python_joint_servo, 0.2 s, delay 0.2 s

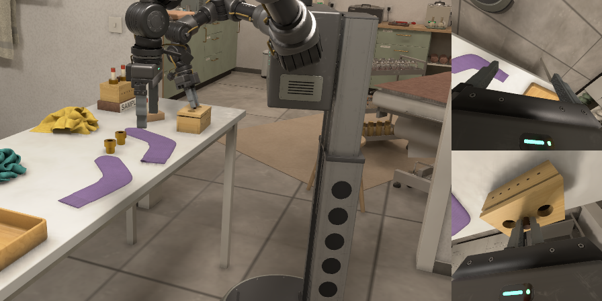R joints 103 52 -125 106 -69 24 -15, 401 -366 96, -35 17 -92, -40 -92 -2, 15. L joints -23 127 20 118 -66 26 138, 407 466 285, 0 0 -100, 0 100 0, 110. Torso joints 760. Base. Camera 174 1539 601, 5 -94 -34, -100 -7 5
right.servo_j([1.800, 0.900, -2.179, 1.854, -1.203, 0.411, -0.269])
right.gripper.move(0.015)
left.servo_j([-0.397, 2.222, 0.348, 2.064, -1.153, 0.454, 2.406])
left.gripper.move(0.110)
torso.move(0.760)
base.move(0.000, 0.000, 0.000)

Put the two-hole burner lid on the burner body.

right.servo_j([1.787, 0.873, -2.185, 1.828, -1.211, 0.425, -0.269])
right.gripper.move(0.009)
